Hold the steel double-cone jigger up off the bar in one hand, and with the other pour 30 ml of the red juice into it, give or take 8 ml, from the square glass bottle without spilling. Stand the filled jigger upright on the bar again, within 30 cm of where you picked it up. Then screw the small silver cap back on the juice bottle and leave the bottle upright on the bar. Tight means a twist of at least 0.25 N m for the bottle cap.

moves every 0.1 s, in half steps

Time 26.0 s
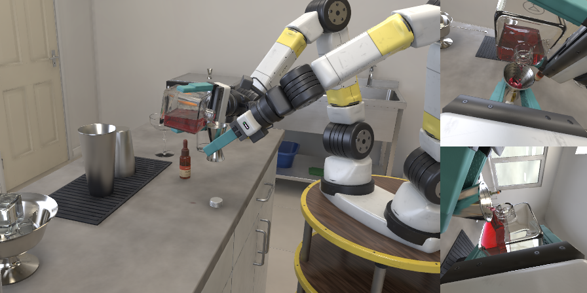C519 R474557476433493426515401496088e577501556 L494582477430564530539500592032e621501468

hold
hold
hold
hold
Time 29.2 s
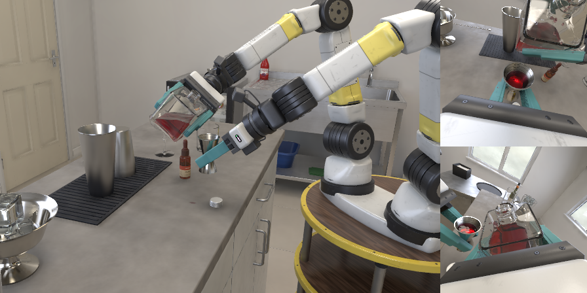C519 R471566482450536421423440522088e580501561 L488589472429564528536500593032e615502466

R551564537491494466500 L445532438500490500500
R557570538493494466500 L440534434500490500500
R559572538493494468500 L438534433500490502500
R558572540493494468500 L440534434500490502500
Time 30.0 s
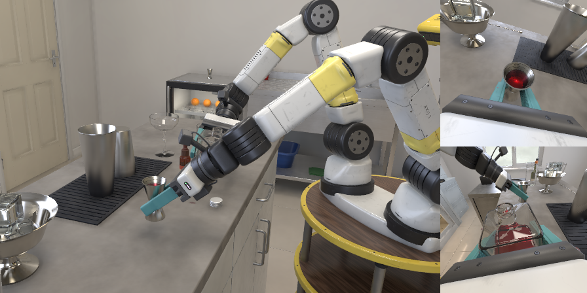C519 R495598499478545413403487519088e572503563 L459605442425564517522500598032e586519456

R546560530494496475500 L454532448500492502500
R535550524497496481500 L468528460500494500500
R522538514498498489500 L483524477500496500500
R512526504 L495520491
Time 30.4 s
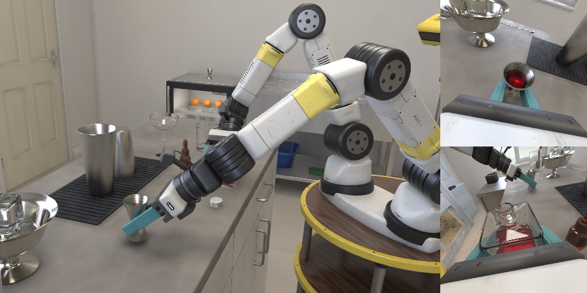C519 R501609503485544412401500517088e563507563 L453612435425564514518500598032e578527453

R506516501 L502514498
R502508500 L504508501
R502502500
hold
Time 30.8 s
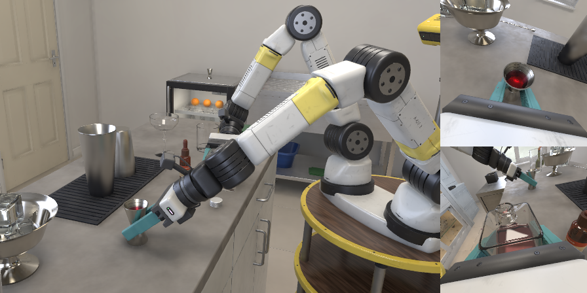C519 R501611503485544412401500517088e561508562 L453614435425564514518500598032e577528452

L502498500
hold
hold
hold
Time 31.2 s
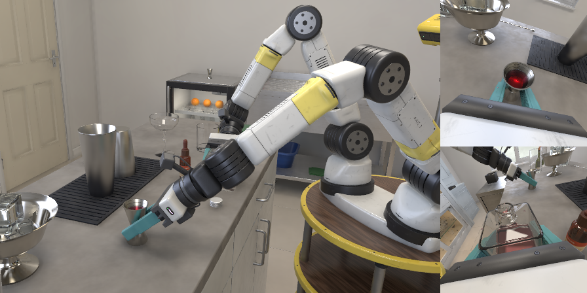C519 R501611503485544412401500517088e561508562 L453614435425564514518500598032e577528452

hold
L502498500500500500530
hold
hold
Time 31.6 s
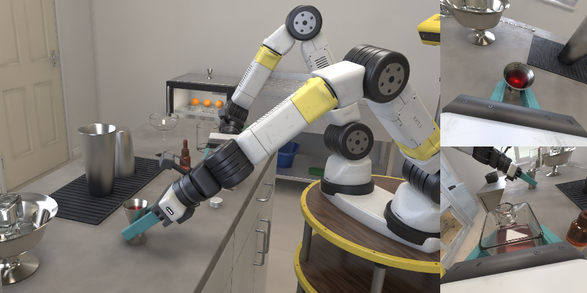C519 R501611503485544412401500517088e561508562 L452614435425564514518500598032e577528452

L504498499
hold
hold
hold
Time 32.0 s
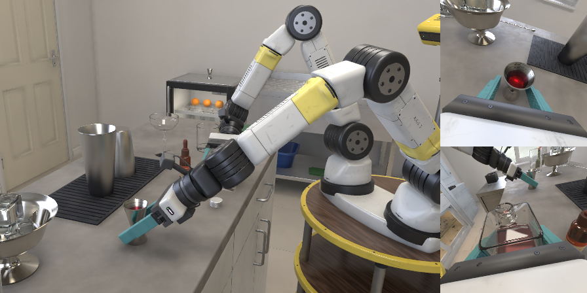C519 R501611503485544412401500517088e561508562 L453614435425564514518500598062e577528452

hold
L508494499
R502500498500500500500 L519484497
L535470494
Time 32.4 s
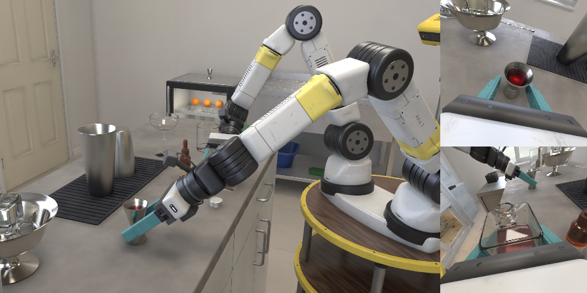C519 R501611503485544412401500517088e561508562 L455611434425564514518500598062e579526452

L556454491
L570446495498500498500
L576448504497500491500
L576458518497500481500
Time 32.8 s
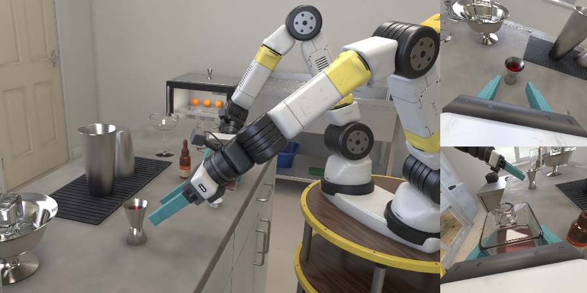C519 R501611503485544412401500517088e561508562 L470601434427568513518500598062e591516455

L577470535494502473500
L581478548493502466500
L583482552494502463500
L576486555492500460500
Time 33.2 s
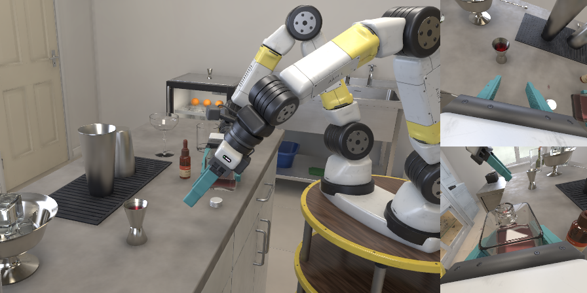C519 R501611503485544411401500517088e561508562 L487596444446584511519500598062e599508469

L565494559492500460500
L550504567492502460500
L532516576492502460500
L517524584490502462500
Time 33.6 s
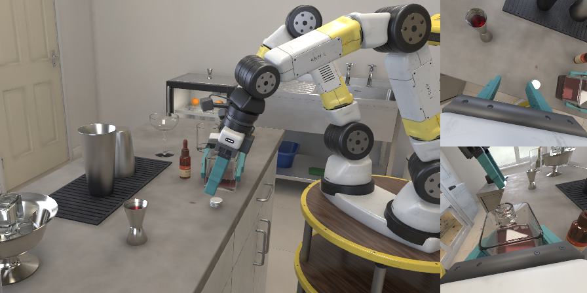C519 R501611503485544412401500517088e561508562 L496598460473596506520500598062e597507480

L510528587490502462500
L510526579493502466500
L510522566495500471500
L508514548495500479500
